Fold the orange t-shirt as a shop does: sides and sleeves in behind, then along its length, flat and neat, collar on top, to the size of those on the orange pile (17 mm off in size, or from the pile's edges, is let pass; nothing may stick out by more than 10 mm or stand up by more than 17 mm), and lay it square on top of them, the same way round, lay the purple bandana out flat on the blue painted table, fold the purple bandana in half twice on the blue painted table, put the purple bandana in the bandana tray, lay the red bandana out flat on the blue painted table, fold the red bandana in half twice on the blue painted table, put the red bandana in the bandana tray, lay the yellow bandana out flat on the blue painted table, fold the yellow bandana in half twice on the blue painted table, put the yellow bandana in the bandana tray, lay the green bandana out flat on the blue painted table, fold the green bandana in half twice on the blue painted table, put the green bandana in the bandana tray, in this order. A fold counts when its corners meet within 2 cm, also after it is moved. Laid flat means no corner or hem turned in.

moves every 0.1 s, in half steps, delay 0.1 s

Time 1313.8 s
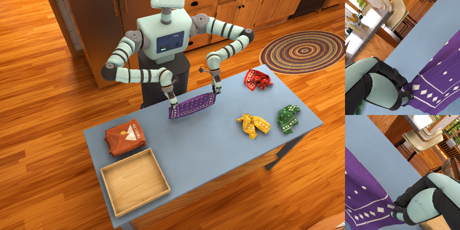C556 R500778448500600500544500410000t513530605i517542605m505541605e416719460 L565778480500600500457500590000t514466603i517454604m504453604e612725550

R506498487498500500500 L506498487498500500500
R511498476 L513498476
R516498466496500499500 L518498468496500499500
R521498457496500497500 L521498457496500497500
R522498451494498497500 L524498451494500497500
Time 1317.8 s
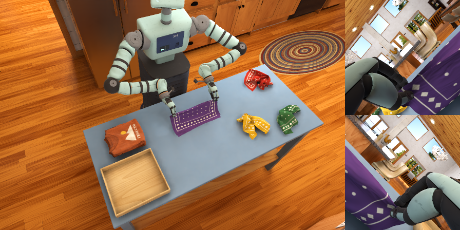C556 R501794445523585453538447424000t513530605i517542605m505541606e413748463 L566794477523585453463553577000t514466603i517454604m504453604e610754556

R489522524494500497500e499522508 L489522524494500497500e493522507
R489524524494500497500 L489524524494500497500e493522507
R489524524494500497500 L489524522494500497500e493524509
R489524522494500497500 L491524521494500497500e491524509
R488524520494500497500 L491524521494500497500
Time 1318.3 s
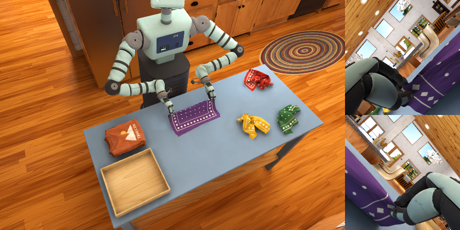C556 R498801451525581448536442427000t513530605i517542605m505541606e412755466 L563801483525581448465558573000t514466603i517454604m504453604e608761558

R490524519494500497500 L490524519494500497500
R490526519494500497500 L492526519494500497500
R490528517492500497500 L492528519492500497500
R490528517491500495500 L492528519492500497500
R490526517494500497500 L492526517494500497500e488520503
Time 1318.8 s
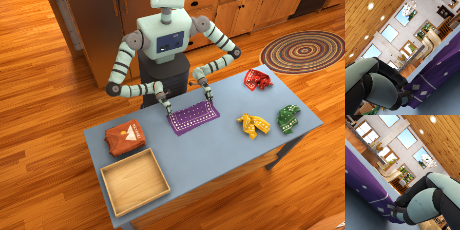C556 R496809456528577442534436431000t513530605i517542605m505541606e411763470 L561809488528577442466564569000t514466603i518454604m504453604e605768562

R492522515494500497500 L494522515494500497500e490516501
R495516511 L495516511496500497500e492514503
R497510506496498499500 L497510508498500498500e494508503
L499504504
R498498502500500500500
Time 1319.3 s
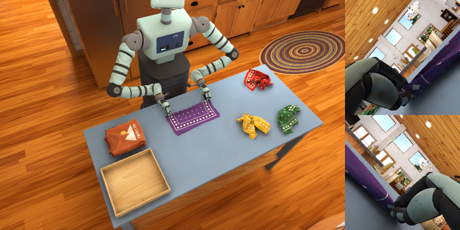C556 R495814459530573438533432435000t513530605i517542605m505542606e411769473 L560814490529573439468568566000t514466603i517454604m504453604e603773563

R498498502
hold
Ri499485493 Lt501485494i499511496
Rt501514495i500492497m499499498 Lt500492497i500506498m500500499
R498496502t500500499i501508501m499510500 L500496504t499505500i500495500m500493501
Rt499490500i500516500m499516500 Lt499514501i501488500m500488501
Rt499487500i500518500 Lt499516502i500486501m500488502
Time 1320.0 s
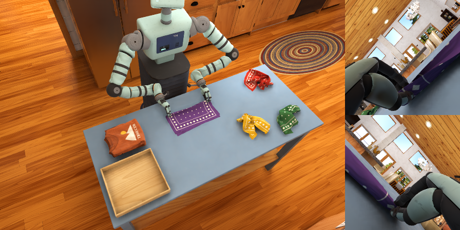C556 R495814459530573439533432434001t513531604i518543606m504546605e411769473 L560814491529574439468568566003t513467603i518452604m504450604e603773563

Ri500515499m500512500 Lt499512501m500492501
Rt500494500i500508499m500505500 Li500496500
Lt500503500i500499500m500499500
Rt500496501
Rt500495501 Lt500503501
Lt500504501
R500498502t501494501
R500496502 L500496502
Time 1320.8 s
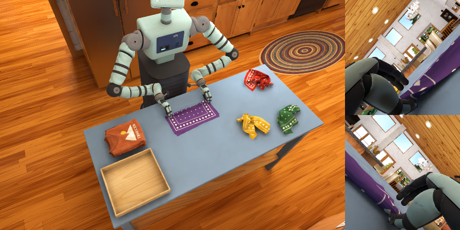C556 R494814459530573439533432435026t512521604i518560605m504560605e411769473 L560814491529573439468568566026t513479604i518440605m504440605e603772563

R500494504 L498494502t500505501
R499494504t501494500 L498494502
R499494504500502498500t500495500 L499494504498498498500
R499494504 L499494504
R499494504e503494496 L499494504
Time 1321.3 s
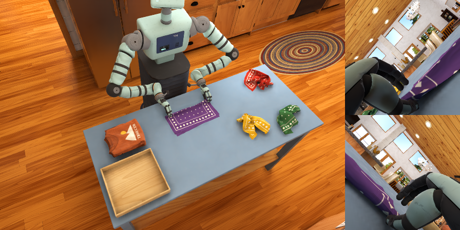C556 R494813459530573439532432434030t513517605i518560605m504560605e411769473 L560813491530573439468568566030t513482605i518440605m504440605e603773564

R497492506e501494496 L497494506t500500499
R495492511t500501500 L495494511t500498499
R494494515t500503500 L494492515
R492494517502500500500t500504500 L492492517t500498500
R490494517 L492494517502500502500
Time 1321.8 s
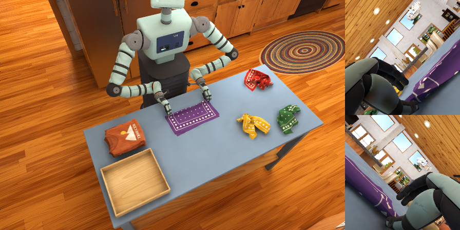C556 R494812461530573439532432434031t513516605i518560605m504560605e410769473 L559812493530573439468568565029t513482604i518440605m504440605e603774565

R492492515 L492494517
R494492513500500502500 L492492515
R495490511 L495490511
R497488506502500500500 L497488506502502500500
R498484502504498501500 L500484502504502501500e509484493
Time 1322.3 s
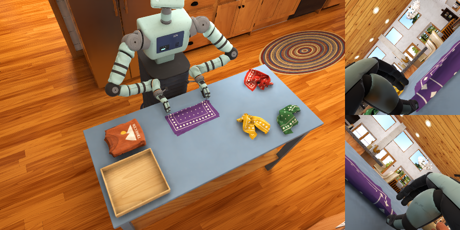C556 R492810465529574440532433433028t513519605i518560605m504560605e408770475 L557810497530574439467567566028t513481605i518440605m504440605e602775568

R500476500506498503500 L502476500506502503500e513478490
R502470498509498505500 L502470498509504505500
R502466498511498507500e500470482 L504468498511506505500
R503466496513498506500 L506466497513506504500
R503468494513498506500 L508468497515506506500
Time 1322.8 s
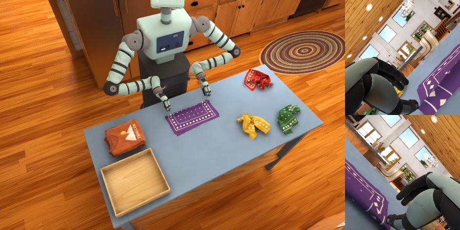C556 R492804465527579446536439429028t513519605i518560605m504560605e407764472 L557804496525579444468561572028t513481605i518440605m504440605e606768566

R503474494513498506500 L505474495513506506500
R501482494513498506500t500502500i500498500m500498500 L505480495513506506500m500501500
R503488494511496507500t500504499 L505488495512512502500t500495499i500503499m500502499
R505494491511496507500t500502500 L505494493510516499500t500499500i500501500m500501500
R506498487511494507500t500504499i500498499m500498499 L507496489510520497500i500501500e519444492
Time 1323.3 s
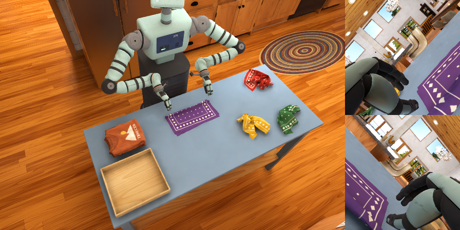C556 R493799463523587457541451423026t513520605i518559605m504558605e407756468 L559799495517587453471550582027t513480604i518440605m504441605e611758565

R508498485511494507500t500499500i500499500m499500500 L508498487510524497500e519436494
R510498481509494507500 L510498485510526499500
R511498478511494507500m500501500e510464487 L510498483512528499500
R513498476511494509500e512464484 L512498480514530496500
R515498476511494509500e512468486 L513498478514532496500
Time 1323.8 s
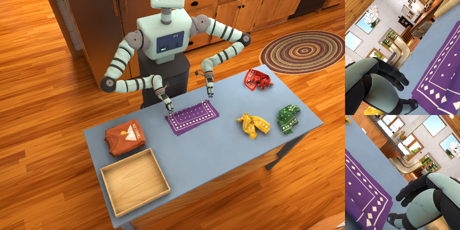C556 R495800458519592467548462421024t513521604i518557605m503558605e408748465 L561799491510591459492542591026t513480604i518441605m504441605e616742565

R515498472511494507500e515470490 L513498476514532496500
R514498470511494507500 L513498474514534496500
R516500470511494509500 L513498474516534496500
R516500470511496509500 L513498474516534496500
R516500470511496507500 L513498474516534496500
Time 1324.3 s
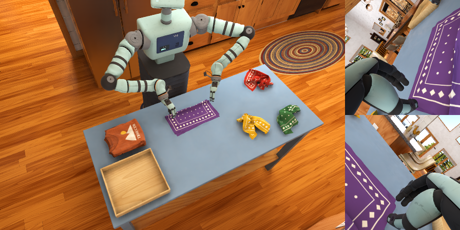C556 R500801450513597478556475421024t513521604i518557605m504558605e412740462 L565800484503595470523529593026t513480604i518441605m504441605e617728563

R516500470511494507500 L513498474516534496500
R516498470511494507500 L511498474514534498500
R516498470509494505500 L511498474514532498500
R517500472509496505500 L511498474514530496500
R515500472509496505500 L511496474513530494500
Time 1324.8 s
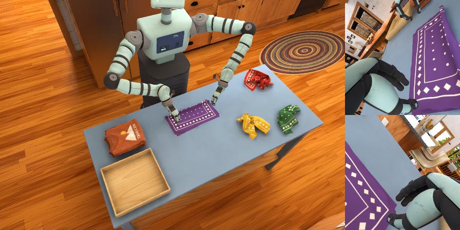C556 R504801441507599489561487422024t513521604i518557605m504558605e416735460 L569801477498599483553515583026t513480604i518441605m504441605e611713551

R515500474507496505500e525484493 L509496477512528497500
R513500476507496505500 L509498479512526497500
R512498480507496505500 L508498483510522497500
R512498482504496503500 L506498487508520497500e474502467
R510498485504498501500 L505498489508516497500e481508474
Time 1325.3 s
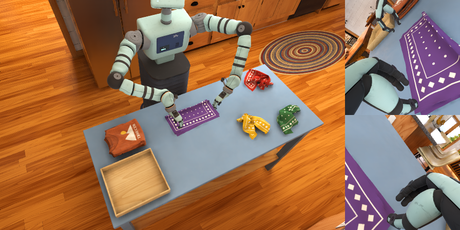C556 R508802435503600496564495423024t513521604i518557605m504558605e423732458 L572801471499600493572506569026t513480604i518441605m504441605e598704535

R507498489504498501500 L505498489506512497500
R505498493 L503498492504510498500
R503496496500500502500 L501498496504506500500
L500498500502502500500e501510496
Le508510501
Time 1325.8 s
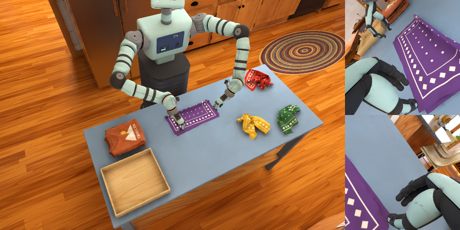C556 R510803431500600500566500424024t513521604i518557605m504558605e426731457 L573801467500600500580500559026t513480604i518441605m504441605e594705530

hold
hold
hold
R496502500500504500500t500497500i500503500m500503500 L498504502500504500500t500503500i500497500m500497500
R496508500500510500500 L496510500500506500500e506524497
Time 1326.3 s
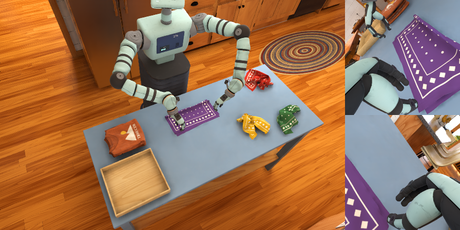C556 R511803431500600500565500424024t513521604i518557605m504558605e426731457 L573801467500600500581500559026t513480604i518441605m504441605e595706531

R496512500500516500500 L496516499500508500500t500503500
R494516501500518500500 L498522498498510502500
R494518501500516500500 L496522499498510502500
R494520503500512500500 L496522500500506500500
R496516502 L498518502
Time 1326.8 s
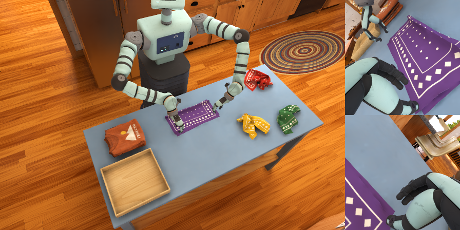C556 R509807430500600500555500416030t513518604i518560605m504561605e427735457 L573807467499600500585501552032t512483604i518439605m504438605e596713530

R498514502498502500500 L498516502500502500500
R498514502 L498514502
R500514502 L498514502
R500514502 L500514502
R500514502 L500512502
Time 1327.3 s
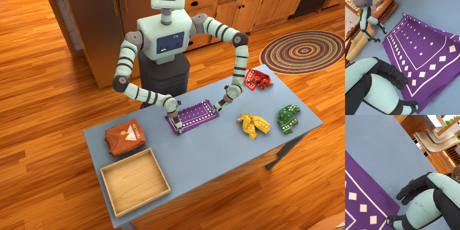C556 R509812430500600500552500415030t513518604i518560605m504561605e428739457 L572812467499600500586501551032t512483604i518439605m504438605e596717528

R498512502 L498510502
R498508502 L498510502
R500504502 L498506502
R500502502 L498502502
hold
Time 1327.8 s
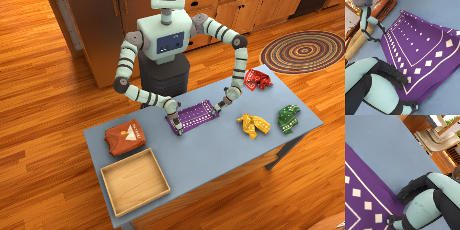C556 R509816430500600500552500415030t513518604i518560605m504561605e428741458 L572816467499600500586501551032t512483604i518439605m504438605e596720528

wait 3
R498498502 L500498502
R498500502t500500501 L500500502
hold
R500500502t499500501
R500502502 Lm499500500
L500502502
